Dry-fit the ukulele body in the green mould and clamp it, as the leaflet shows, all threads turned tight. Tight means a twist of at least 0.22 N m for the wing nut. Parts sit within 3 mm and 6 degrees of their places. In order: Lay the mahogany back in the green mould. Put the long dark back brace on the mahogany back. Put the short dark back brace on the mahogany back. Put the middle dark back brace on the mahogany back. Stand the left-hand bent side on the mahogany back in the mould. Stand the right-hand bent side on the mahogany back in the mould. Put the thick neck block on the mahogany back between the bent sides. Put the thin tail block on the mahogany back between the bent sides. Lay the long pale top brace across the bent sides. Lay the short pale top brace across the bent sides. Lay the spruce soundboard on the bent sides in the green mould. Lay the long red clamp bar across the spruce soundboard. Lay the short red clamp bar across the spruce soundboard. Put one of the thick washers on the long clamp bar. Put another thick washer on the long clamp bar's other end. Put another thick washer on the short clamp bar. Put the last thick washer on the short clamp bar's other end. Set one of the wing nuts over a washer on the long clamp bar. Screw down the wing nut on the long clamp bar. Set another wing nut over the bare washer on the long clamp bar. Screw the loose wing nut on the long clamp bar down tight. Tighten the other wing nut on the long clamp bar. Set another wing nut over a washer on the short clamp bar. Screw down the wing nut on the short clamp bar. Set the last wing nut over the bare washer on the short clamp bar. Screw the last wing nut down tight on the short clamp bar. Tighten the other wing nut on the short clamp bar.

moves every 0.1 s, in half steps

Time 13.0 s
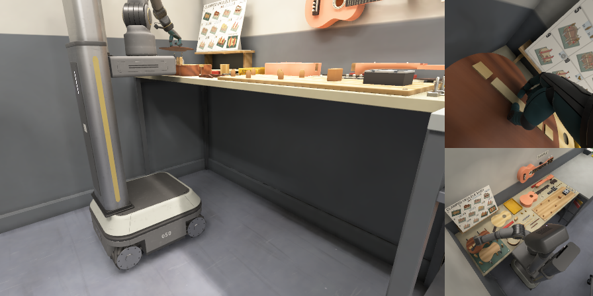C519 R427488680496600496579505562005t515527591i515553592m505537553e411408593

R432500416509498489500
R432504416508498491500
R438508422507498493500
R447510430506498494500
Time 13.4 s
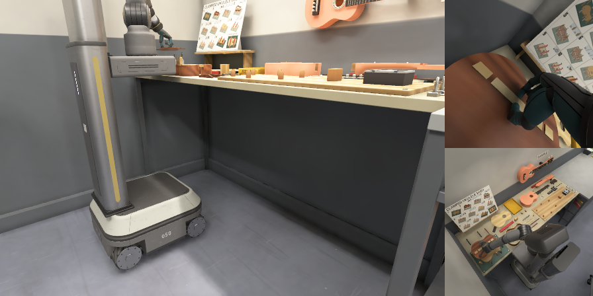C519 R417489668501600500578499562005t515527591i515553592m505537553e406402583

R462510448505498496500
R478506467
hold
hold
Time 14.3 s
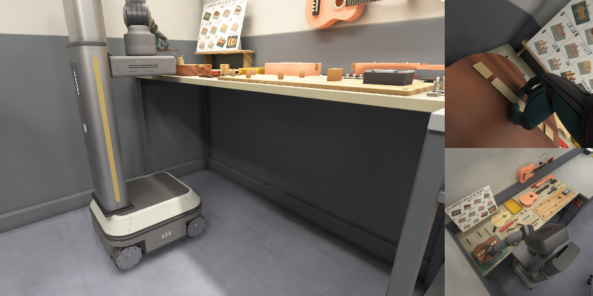C519 R412491662503600503578496562005t515527590i515553592m505537553e404400579

R501552498502504501500
R501552498
R503542499
R503538499
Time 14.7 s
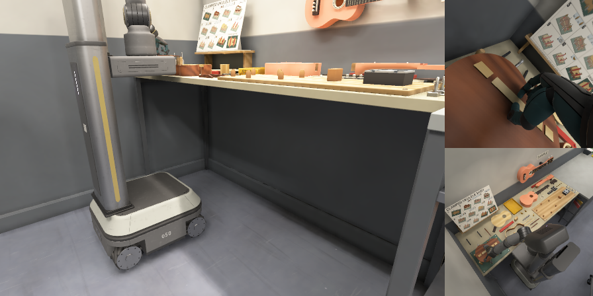C519 R412499662503600504579496561005t515528590i515554592m505537553e403402583

R503540499
R501550498
R501558498
R501558498
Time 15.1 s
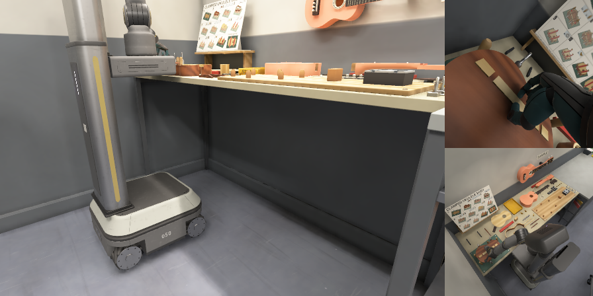C519 R412507662503600504579495560005t515528590i515554592m505537553e401405588

R503552499e492524532
R503540499
R503530499
R500518500
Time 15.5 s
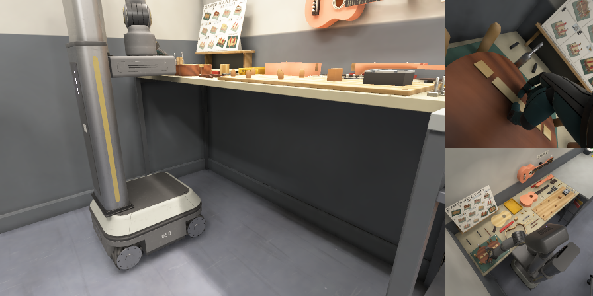C519 R412515662503600504579495561005t515528590i515554592m505537553e399409592

hold
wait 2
R503500499t500505498i500495498
R503496499t500502499i500498499
R503486499t500499500i500501500
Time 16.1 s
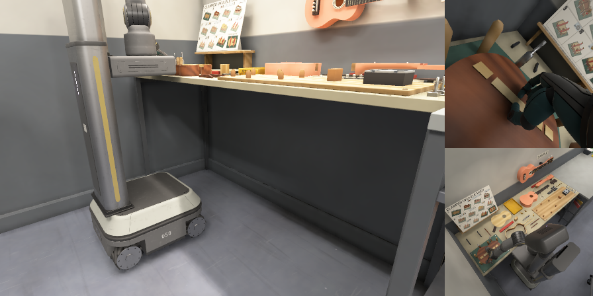C519 R411516662503600504579495561005t515527590i515554592m505537553e399409593

R503470499t500498500
R503440499t500497500i500503500
R501412498t499493501i499506500m500499503
R503388499t499493502m500499506
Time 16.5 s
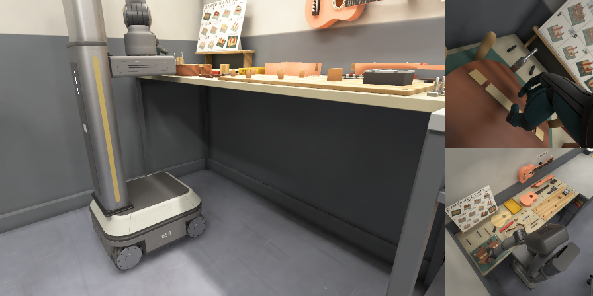C519 R412508662503600504579495561010t515524590i515557592m505537554e401405588

R501380498t499495501m500499506
R501392498t500498499m500500505
R501414498t500499499m500501504
R503446499
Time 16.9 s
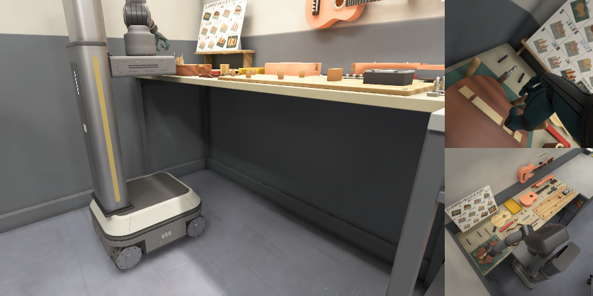C519 R411490662503600504579495561016t514519591i514560592m505536561e405400579

R503472499
hold
hold
hold
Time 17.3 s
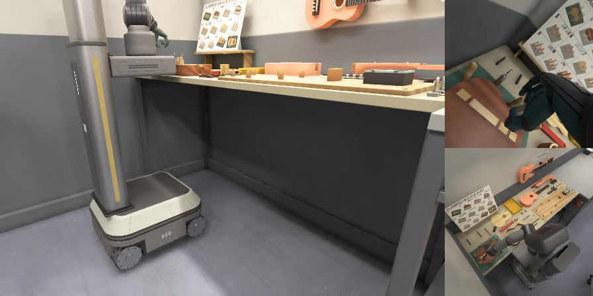C519 R412487662503600504579496561017t514519591i514560592m505537562e406399577

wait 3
R503500499
hold
hold
Rt500499501i500501501m500500501
Rt500495507i500507508m499500510
Rt500485513i501518513m499508527
Rt499477512i502523510m498532539
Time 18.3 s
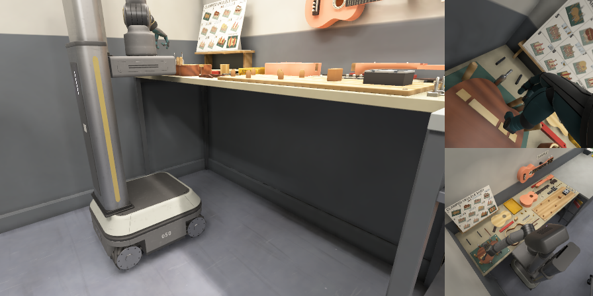C519 R412487662503600504579496561035t514509601i514574604m504540582e406399577

Rt499476505i504518504m499550531
Rt499485500i502508501m499544515
Ri502504499m500524502
Rm500509499
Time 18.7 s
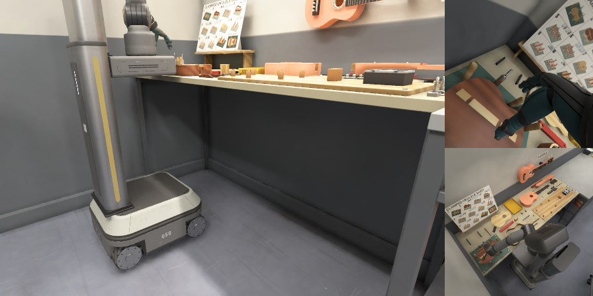C519 R412487662503600504579496561081t513490604i517588605m503587606e406399577

hold
Rt500499500
R517498492498500503500t500505501i500491501m500494500
R543496480493500507500t500511501i500485501m500488500
R577494463488500512500t500513501i500486501m500488500
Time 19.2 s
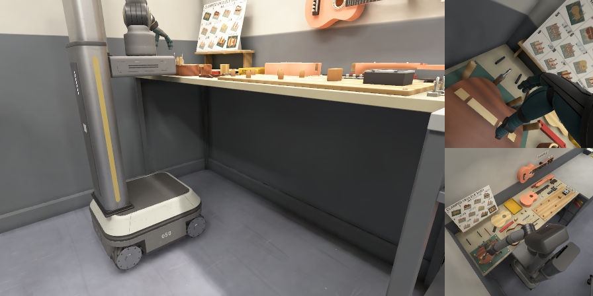C519 R414487661501600503580497561075t513494604i518580605m503583605e406399576

R604494449482500515500i500488500m500488500
R621492441480500518500t500506499i500488500m500488500
R629492436478500520500t500504499i500489500m500488500
R631494433480500521500t500508499i500488500m500488500
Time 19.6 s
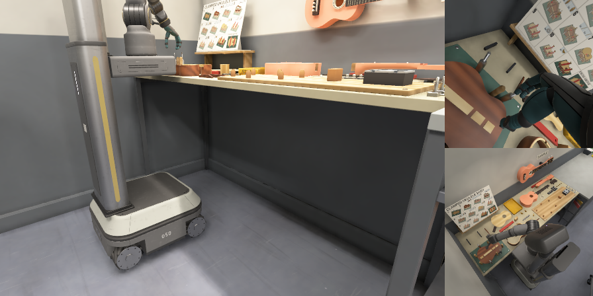C519 R431486651492599492579511560049t513505605i518565605m503568605e412397570

R630494430481498519500t500510500i500488500m500488500
R628496426482498517500t500510500i500494500m500488500
R624498421483496516500t500511500i500495500m500495500
R620500416486496515500t500511500m500496500
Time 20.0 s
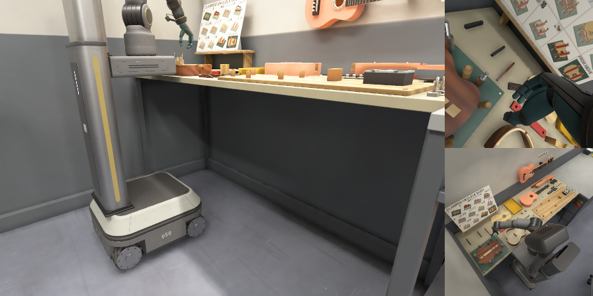C519 R449485641483597483577524559028t513515605i518555606m504555606e415396566

R616502412490496513500t500502499i500497499
R612502407493494512500t501510497i500492497m500494498
R608504402494494510500t500504500i501500500m500499500
R604508397t500507499i500497499m500498499
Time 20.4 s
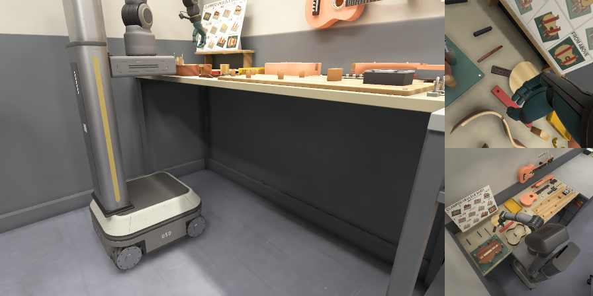C519 R469486624475594477573534559011t513526603i518549604m504551605e419396564

R599510392499496506500t501515495i499492497m500495498
R595512387t500499501i500502501m500501501
R592512385503496502500t500504499i500499500m500499500
R586514384t499493502i500507502m500504501
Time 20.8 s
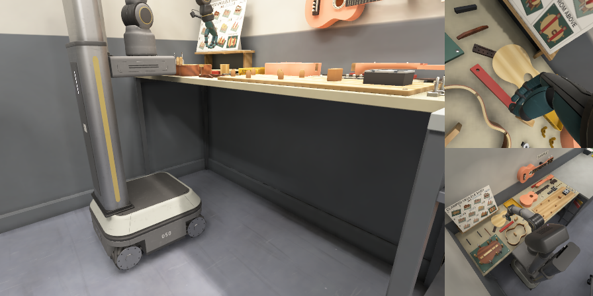C519 R482487609473593476571536560004t513532603i517547604m503550605e422396563

R581516381504498498500t499495501
R574518376506498494500i500504501
R569518373507498493500t500498501
R564520370509500489500
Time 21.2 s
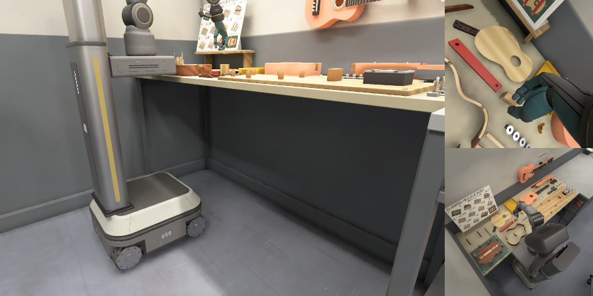C519 R495490589474594479571533562013t512527604i517552605m503552605e427397562

R560522368509500489500
R557524366510502487500
R554526367511502486500
R551526364512502484500
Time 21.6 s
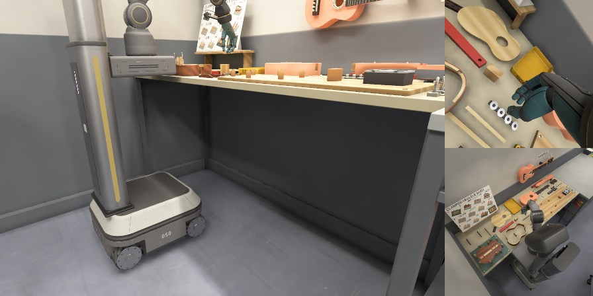C519 R506494566481597486574524563013t513527604i517552605m503553605e433399559

R550524366512502484500e559524477
R551524364511502483500
R550526366511502483500
R548526365511504483500
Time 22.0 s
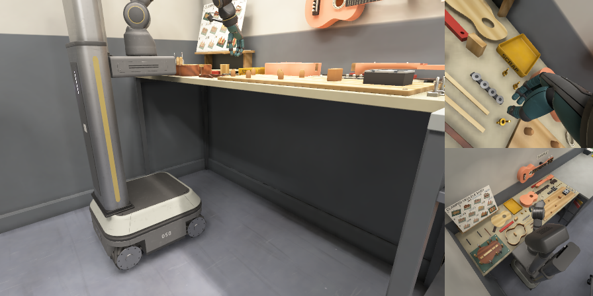C519 R514498544489599493576513564013t513527604i517552605m503553605e443403555

R548526365511504483500
R543524376509504485500
R537520398508502486500
R526514427506502490500
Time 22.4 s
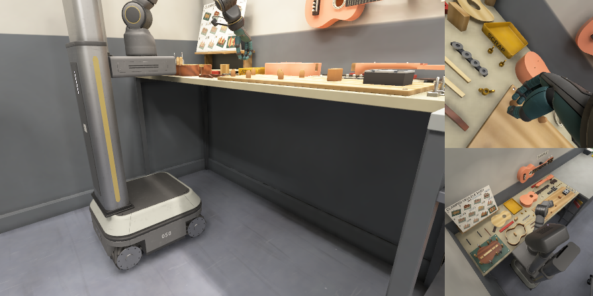C519 R521502524497600499578503563013t513527604i517552605m503553605e453411546

hold
hold
R502500497
hold
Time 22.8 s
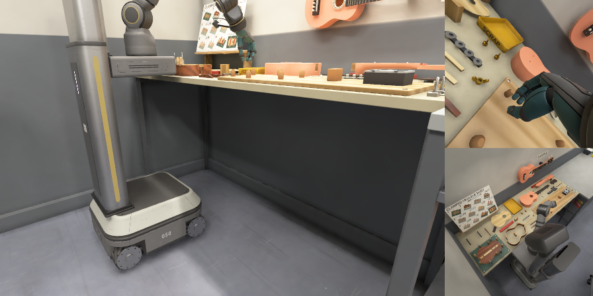C519 R523503519500600500578500562013t513527604i517552605m503553605e456413542

R500500500
hold
hold
hold
R499500502
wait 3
B500501500
B497508500
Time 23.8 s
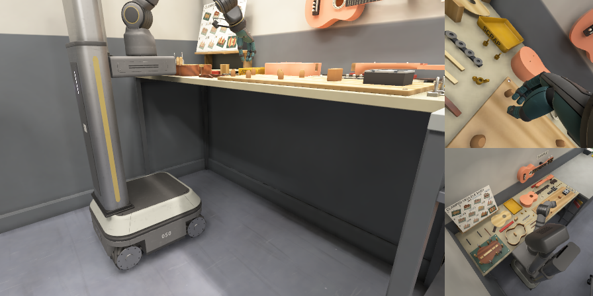C519 R523504519500600500578500562013t513527604i517552605m503553605e455413543

B492522500
B487537500
B483547501
B481551501
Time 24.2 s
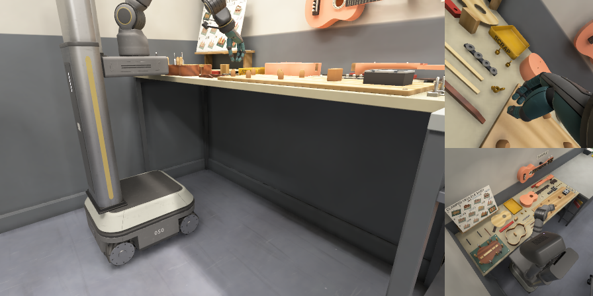C519 R511503527500600500578500562013t513527604i517552605m503553605e443413550

B482549500
B485541500
B490528500
B496513500
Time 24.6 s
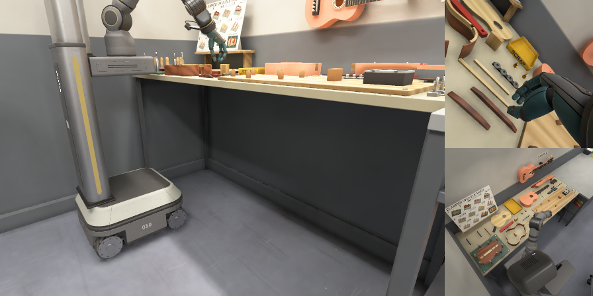C519 R495503536500600500578500562013t513527604i517552605m503553605e427413560

hold
hold
hold
hold
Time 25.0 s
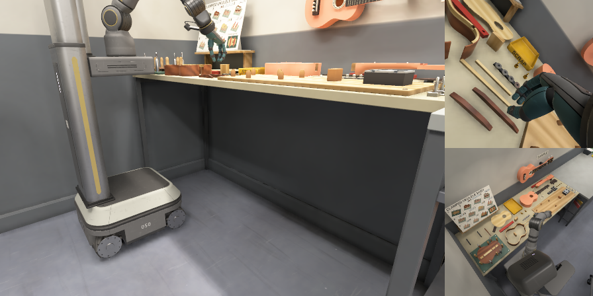C519 R494504537500600500578500562013t513527604i517552605m503553605e427413561

hold
hold
R503524499
R504548500
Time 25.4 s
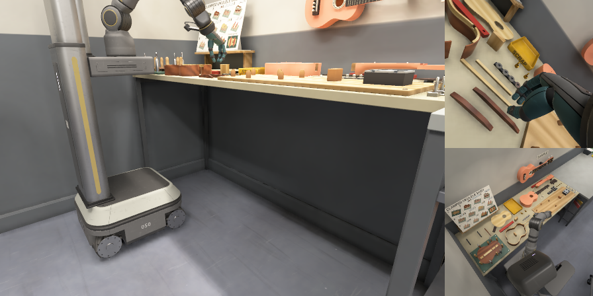C519 R494505537500600500578500562013t513527604i517552605m503553605e427413561

R504568500
R503572499
R502560501
R502546501
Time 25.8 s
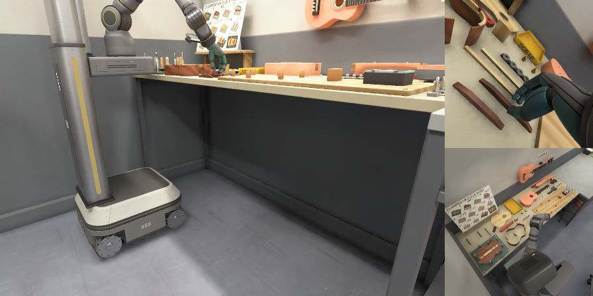C519 R495515537500600500578500562013t513527604i517552605m503553605e431418558

R502526501
hold
R500504500
hold
hold
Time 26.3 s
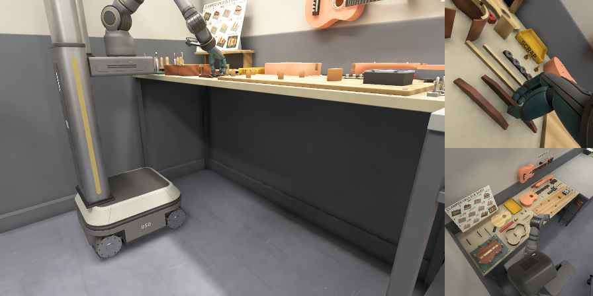C519 R495519537500600500578500562013t513527604i517552605m503553605e432420557

hold
Rt500505500i500496500m500496500
hold
Rt500505500i500495500m500496500
Rt500504500i500495500m500495500
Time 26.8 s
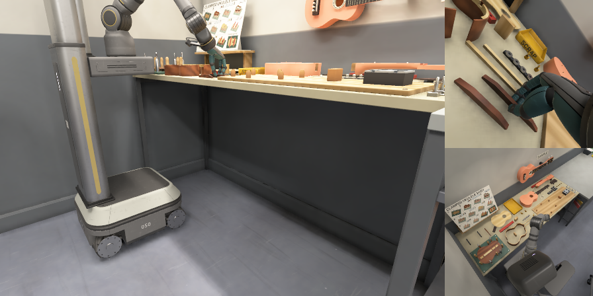C519 R495519537500600500578500562006t513530605i518549605m503549605e432420557

Rt500499500i500501500
Rt500503499i500498499m500500499
Rt501508497i500496498m500500499
Rt501511497i500494498m500499499
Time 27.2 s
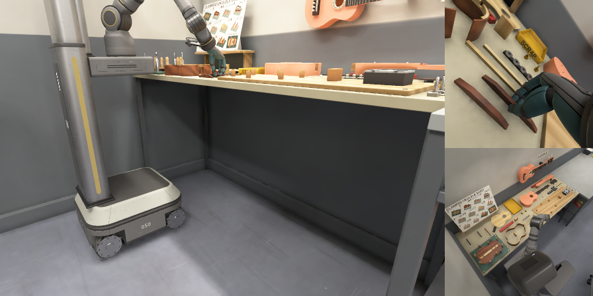C519 R495518537500600500578500562006t513530605i518548605m503548605e432420557

R500494500t501509497
R500484500m500497499
R502470501
R501458503
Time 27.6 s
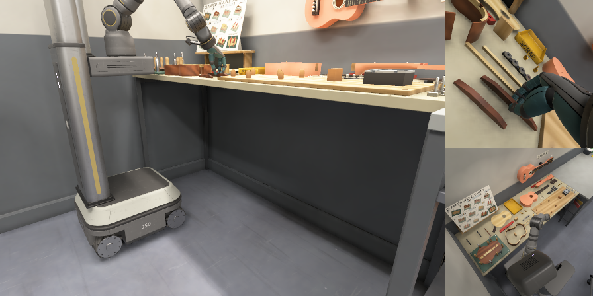C519 R495517537500600500578500562004t513531604i518548605m503548605e432419558

R501460503
hold
R500488500
hold
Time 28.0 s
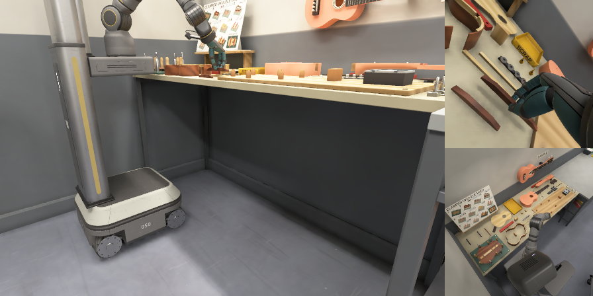C519 R495512537500600500578500562004t513531604i518548605m503548605e430417559

hold
hold
R484484526502488501500
R468470551504474500500
R448458581506458501500
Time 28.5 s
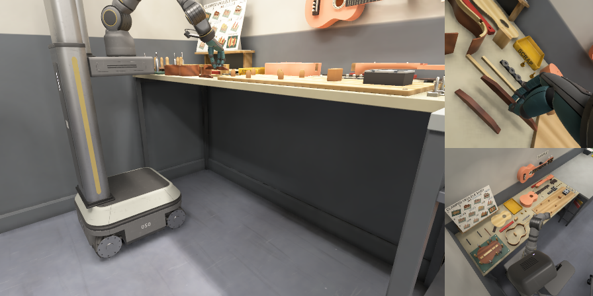C519 R493510540500600501575500566004t513531604i518548605m503548605e428415560

R435454601508450503500
R428456613510444504500
R424460620510442504500
R423466621509442505500
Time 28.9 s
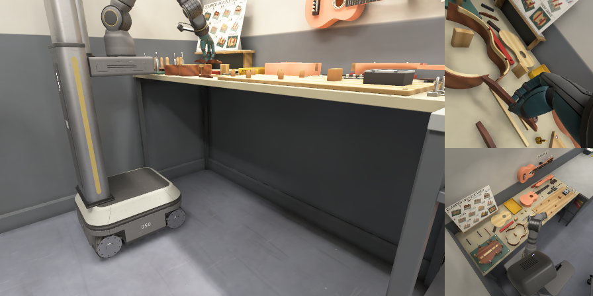C519 R482503557498600505553497585004t513531604i518548605m503548605e421408564

R422468623509444505500
R422472623507444507500
R421474625507444507500
R421474625507444507500
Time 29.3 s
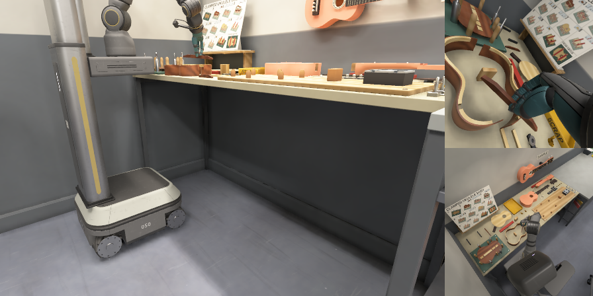C519 R470498577494600508524494597004t513531604i518548605m503548605e414403569

R421476625506444509500
R422476623506444509500
R422476623506446509500
R422476623506446509500
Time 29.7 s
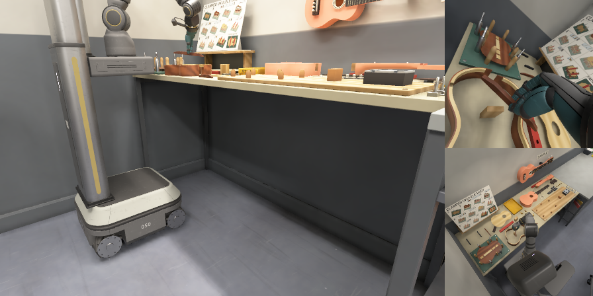C519 R457494597487599508494491599004t513531604i518548605m503548605e408400573

R420476622505448508500
R418478621505450508500
R416480620505454508500
R415482619506458506500
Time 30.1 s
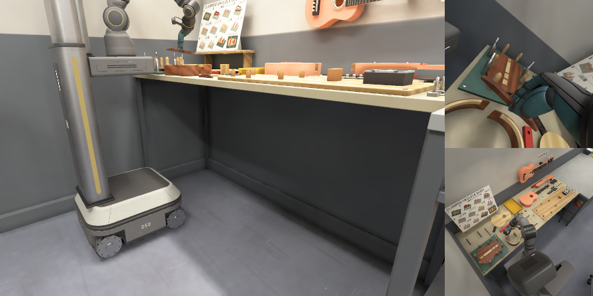C519 R443490617481598506466488593004t513531604i518548605m503548605e405399578

R411484617505462503500
R410488616506466501500
R406496614507472500500
R408508615509476496500
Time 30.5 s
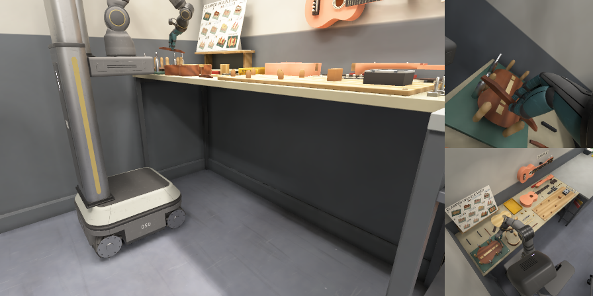C519 R429488637479598504448485584004t513531604i518548605m503548605e403399582

R411522614510482495500
R416538613513488494500
R420550610514492492500e514520553
R424562608514496492500
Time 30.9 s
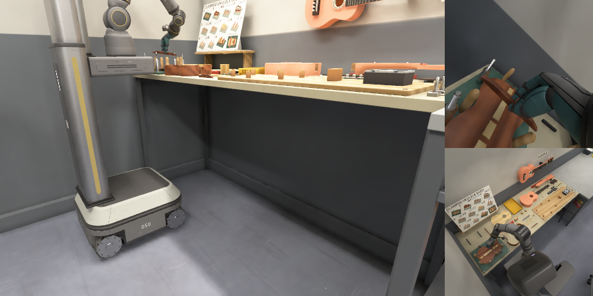C519 R415494655482598508440482578004t513531604i518548605m503548605e404401588

R428568601514498490500
R439564584512500491500
R451554564510500492500t500507498i499494498m501496498
R469534539
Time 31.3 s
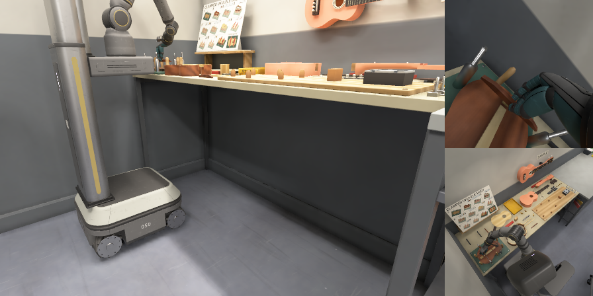C519 R405504671486598514438480576004t513531604i518548605m503548605e408405598

R484518518
hold
hold
hold
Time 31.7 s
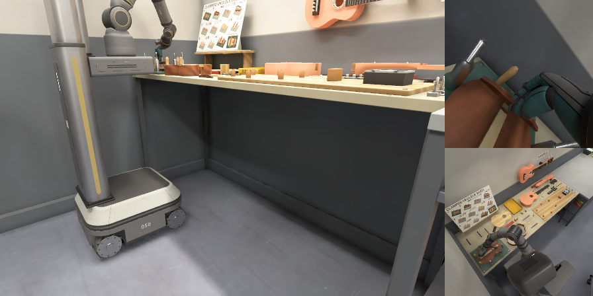C519 R402506673488598516438480576004t513531604i517547605m504548605e408407599

hold
hold
hold
R503498499
R504498498
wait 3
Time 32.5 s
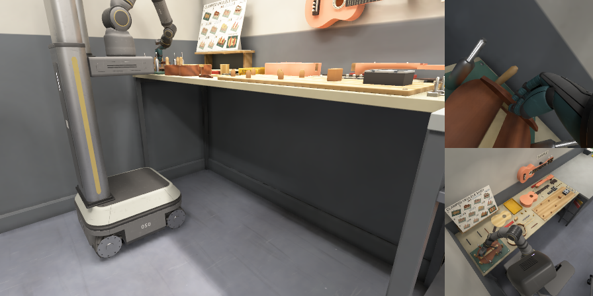C519 R403506673487598516438480576004t513531604i517547605m504548605e408407599

hold
R499504502499502502500
R498508503498502503500
R498516503
R499522502
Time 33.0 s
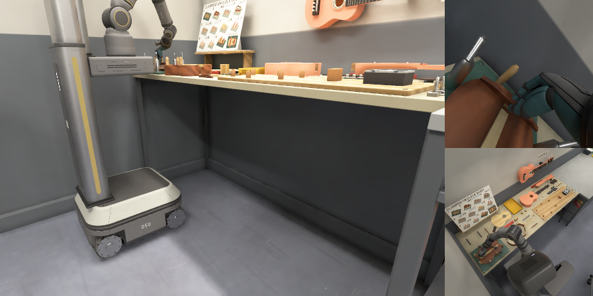C519 R402508673486598515439480577004t513531604i517547605m504548605e409407600

R500522500t502508498m500498499
R501518498
R505510496
R506506494498500499500
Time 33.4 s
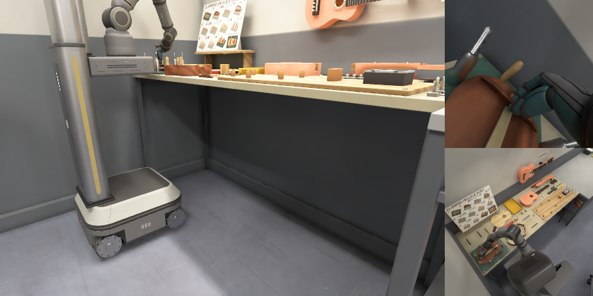C519 R402511673486598515439480577004t513531605i517547605m504548605e411409601

R502504497491500492500
R499502502482500487500
R496502507475500480500
R496502507473500479500
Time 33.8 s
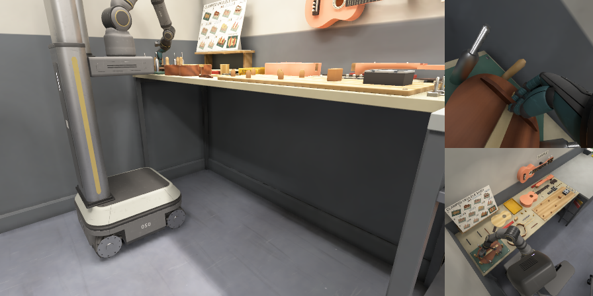C519 R402511673493600505438492578004t513531605i517547605m504548605e408408603

R497500505480500483500
hold
hold
hold
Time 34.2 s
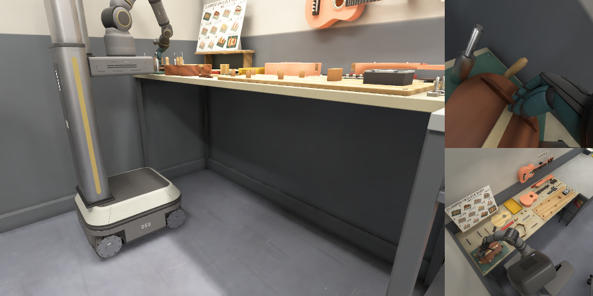C519 R402511673499600498438501578004t513531605i517547605m504548605e404408604

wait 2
Rt500504498i500497499m500499499
Rt500501500i500499500m500499500
Rt500499500i500501500m500501500
Rt500499500i500502500m500502500
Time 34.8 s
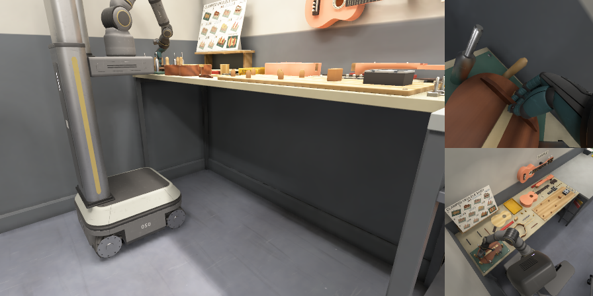C519 R402511673499600498438501578006t513529605i518548606m504548605e404408604

Rt500498500i500503500m500503500
Rt500497500i500503500m500503500
Rt500497500
hold
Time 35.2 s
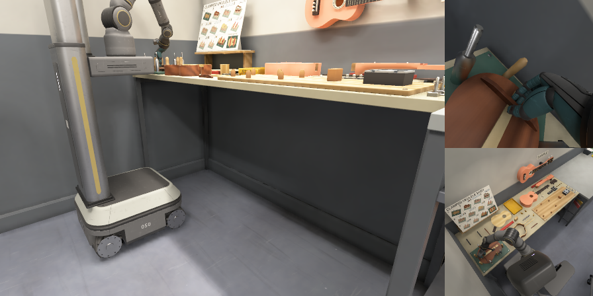C519 R402511673499600498438501578011t513527605i518551605m504551605e404408604

Ri500501500
hold
R500492500
R500478500
R501456498
